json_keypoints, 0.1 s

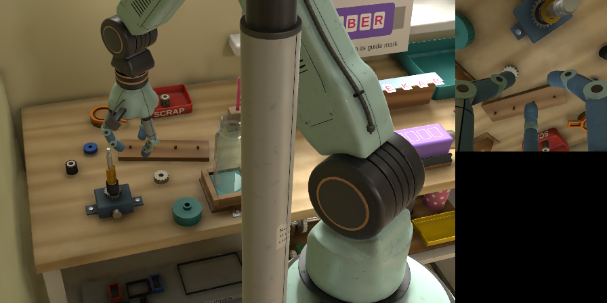R 454 112 107, 0 1 -100, 99 16 0, 44, tips 0 -30 147, 26 15 147, -26 15 146. Base. Camera -378 503 889, 60 -45 -66, -56 -83 5
{"arm": {"points": [454.5, 111.4, 226.9, 422.5, 107.4, 107.0, 485.6, 117.4, 106.8], "thumb": [0.0, -29.7, 146.6], "index": [26.2, 15.1, 146.7], "middle": [-25.9, 14.9, 146.4]}, "base": [0.0, 0.0, 0.000]}

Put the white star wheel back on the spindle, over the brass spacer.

{"arm": {"points": [442.5, 81.5, 193.9, 411.1, 79.5, 73.7, 475.3, 83.5, 74.1], "thumb": [0.0, -29.6, 146.5], "index": [26.6, 15.0, 146.5], "middle": [-26.1, 14.9, 146.3]}, "base": [0.1, -0.1, 0.000]}
